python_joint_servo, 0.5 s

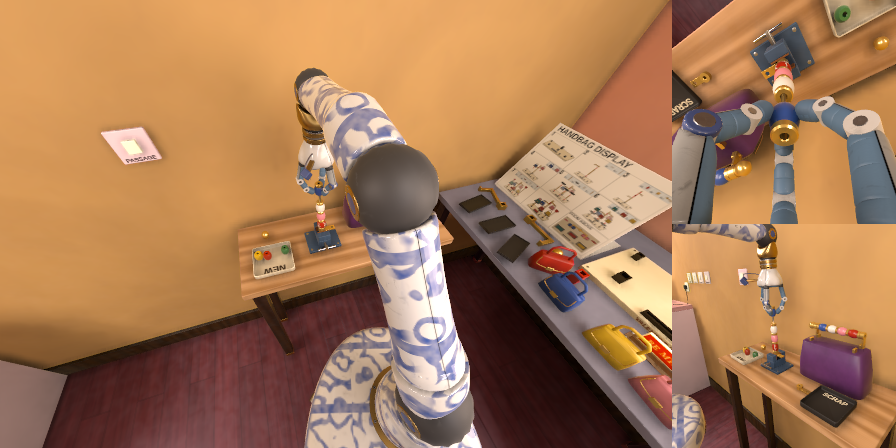R joints -33 26 -16 74 8 81 -30, 529 190 235, 1 1 -100, 68 73 1, 21, tips 0 -19 146, 17 10 146, -15 9 146. Torso joints 453. Camera 18 150 674, 66 -1 -76, -1 -100 0
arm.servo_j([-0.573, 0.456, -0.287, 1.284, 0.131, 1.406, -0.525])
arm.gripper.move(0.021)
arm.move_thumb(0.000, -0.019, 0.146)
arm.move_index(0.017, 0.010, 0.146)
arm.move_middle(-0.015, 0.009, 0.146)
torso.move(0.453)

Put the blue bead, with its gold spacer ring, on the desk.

arm.servo_j([-0.557, 0.417, -0.286, 1.226, 0.120, 1.503, -0.533])
arm.gripper.move(0.007)
arm.move_thumb(0.000, -0.008, 0.141)
arm.move_index(0.003, 0.002, 0.138)
arm.move_middle(-0.001, 0.001, 0.138)
